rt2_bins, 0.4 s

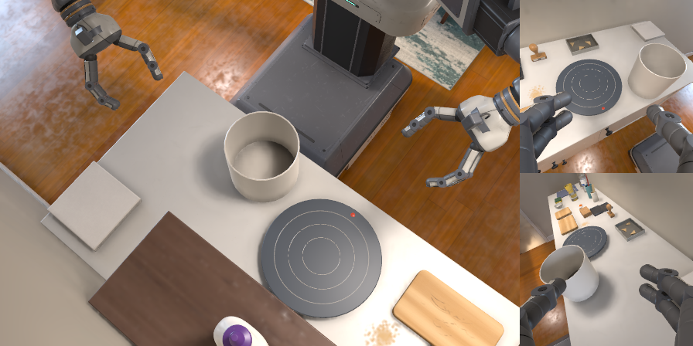R 637 -27 286, 20 81 -55, 91 -36 -21, 80, tips 0 -53 146, 12 44 147, -12 44 147. L 422 477 286, 63 -40 -67, -49 -87 5, 82, tips 0 54 146, 12 -46 147, -12 -46 147. Camera 857 510 1177, -25 -25 -94, -63 78 -5

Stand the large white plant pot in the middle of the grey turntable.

0 107 153 115 106 151 80 146 128 137 128 128 122 128 128 122 128 153 93 118 136 145 136 141 128 119 128 128 134 128 128 134 128
